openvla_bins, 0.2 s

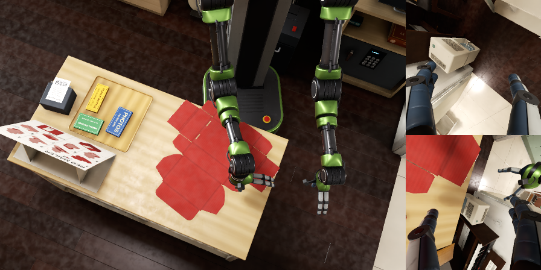R 213 207 1660, 57 37 73, 82 -27 -51, 126, tips 0 -75 146, 12 74 147, -12 74 147. L 496 272 1764, 0 74 68, -3 -68 74, 126, tips 0 75 145, 12 -74 147, -12 -74 147. Base. Camera 2548, 1 -32 -95

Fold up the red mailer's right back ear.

125 127 129 124 119 127 255 128 128 128 128 128 128 128 128 128 128 128 128 128 128 128 255 128 128 128 128 128 128 128 128 128 128 128 128
